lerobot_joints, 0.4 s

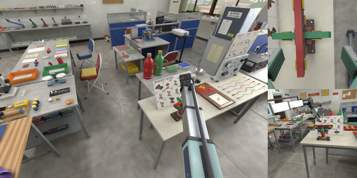R joints -13 96 138 132 -22 -79 -125, 837 99 288, 35 -30 -89, -65 -76 -1, 96. Torso joints 704. Base. Camera 33 206 926, 71 32 -63, 42 -91 0
{"j1.pos": -13.3, "j2.pos": 95.9, "j3.pos": 137.6, "j4.pos": 132.2, "j5.pos": -22.3, "j6.pos": -79.5, "j7.pos": -124.9, "grip.pos": 100, "t1.pos": 704.3, "forward.pos": 0.0, "left.pos": 0.0, "turn_left.pos": 0.0}

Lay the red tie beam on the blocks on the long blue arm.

{"j1.pos": -13.5, "j2.pos": 97.5, "j3.pos": 130.2, "j4.pos": 124.8, "j5.pos": -22.3, "j6.pos": -81.1, "j7.pos": -125.3, "grip.pos": 100, "t1.pos": 704.3, "forward.pos": -0.1, "left.pos": 0.1, "turn_left.pos": 0.0}
